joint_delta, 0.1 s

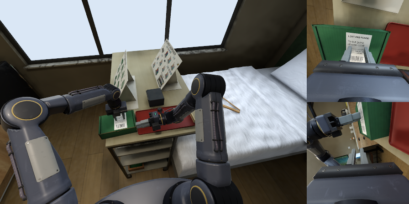R joints 2 57 -12 102 -103 -76 117, 453 -16 112, 1 99 -12, -13 -12 -98, 13. L joints 6 56 34 81 -54 65 49, 549 89 84, 4 0 -100, 3 -100 0, 38. Torso joints 534. Base. Head -12 47. Camera 52 -17 727, 67 -14 -73, -21 -98 0

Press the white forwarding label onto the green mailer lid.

R493445456485441500537527 L504505493521491479515500 B500500500
